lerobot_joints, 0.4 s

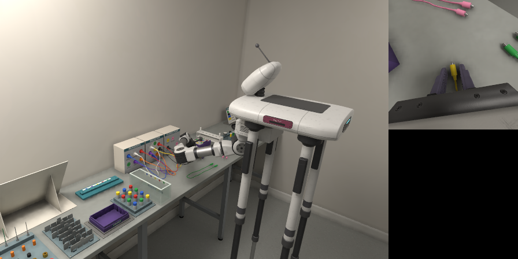R joints -32 71 93 91 73 69 -112, 683 -267 16, -32 -55 -77, -87 50 0, 28. Torso joints 677. Base. Camera -394 1360 966, 54 -76 -35, -80 -60 6
{"j1.pos": -32.1, "j2.pos": 70.7, "j3.pos": 93.3, "j4.pos": 90.8, "j5.pos": 72.7, "j6.pos": 69.3, "j7.pos": -112.0, "grip.pos": 26, "t1.pos": 677.0, "forward.pos": 0.0, "left.pos": 0.0, "turn_left.pos": 0.0}

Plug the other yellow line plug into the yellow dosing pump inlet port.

{"j1.pos": -31.8, "j2.pos": 70.6, "j3.pos": 93.5, "j4.pos": 90.4, "j5.pos": 72.8, "j6.pos": 69.3, "j7.pos": -112.0, "grip.pos": 0, "t1.pos": 676.8, "forward.pos": -0.1, "left.pos": 0.0, "turn_left.pos": 0.0}
